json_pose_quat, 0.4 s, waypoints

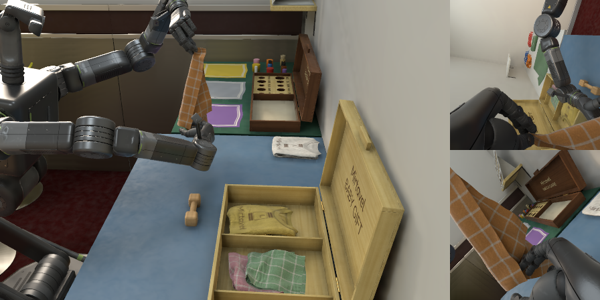R 561 88 952, -73 67 -15, 68 73 0, 34, tips 15 23 124, 23 71 126, 6 71 125, -10 40 66, -21 39 60. L 581 132 1202, 59 -30 -75, 23 95 -20, 0, tips 12 -38 125, 23 -49 125, 7 -51 125, -10 -43 56, -22 -42 51. Base. Camera 796 -1199 1561, -8 88 -47, 100 8 -1
{"right": {"position": [0.561, 0.088, 0.952], "rotation": [0.607, -0.277, -0.706, -0.237], "gripper": 0.034, "thumb": [0.015, 0.023, 0.124], "index": [0.023, 0.071, 0.126], "middle": [0.006, 0.071, 0.125], "ring": [-0.010, 0.040, 0.066], "little": [-0.021, 0.039, 0.060]}, "left": {"position": [0.581, 0.132, 1.202], "rotation": [0.328, 0.074, 0.932, -0.135], "gripper": 0.000, "thumb": [0.012, -0.038, 0.125], "index": [0.023, -0.049, 0.125], "middle": [0.007, -0.051, 0.125], "ring": [-0.010, -0.043, 0.056], "little": [-0.022, -0.042, 0.051]}, "base": [0.000, 0.000, 0.000]}

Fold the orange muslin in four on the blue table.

{"right": {"position": [0.546, 0.087, 0.960], "rotation": [0.611, -0.268, -0.710, -0.227], "thumb": [0.015, 0.022, 0.124], "ring": [-0.010, 0.040, 0.067]}, "left": {"thumb": [0.017, -0.057, 0.118], "index": [0.021, -0.041, 0.122], "middle": [0.006, -0.043, 0.121], "little": [-0.021, -0.042, 0.051]}}
